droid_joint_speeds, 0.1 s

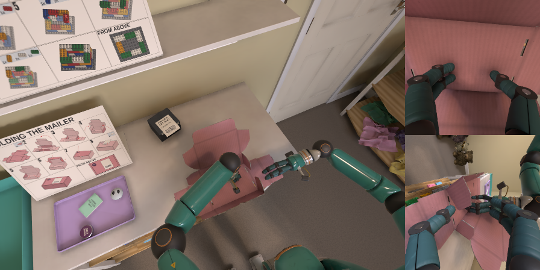R joints 26 50 -19 97 117 -66 -76, 422 -144 87, 4 94 -34, 2 34 94, 64, tips 0 -41 145, 12 40 146, -12 40 147. L joints 79 27 -68 80 72 -86 -23, 484 16 19, 0 -1 -100, 0 100 -1, 64, tips 0 41 145, 12 -40 146, -12 -40 146. Torso joints 473. Base. Camera 285 199 891, 45 -19 -87, -41 -91 -1

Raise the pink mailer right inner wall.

[-1.02, 0.26, 0.42, 0.74, -0.15, 0.87, 0.27, 0.49, 0.000, 0.000, 0.000, 0.000, 0.000, 0.000, 0.000, 0.000, 0.000, 0.00, 0.00, 0.00, -0.02, 0.00, 0.00, -0.01, 0.62, 0.000, 0.000, 0.000, 0.000, 0.000, 0.000, 0.000, 0.000, 0.000, 0.000, 0.000, 0.000, 0.00]
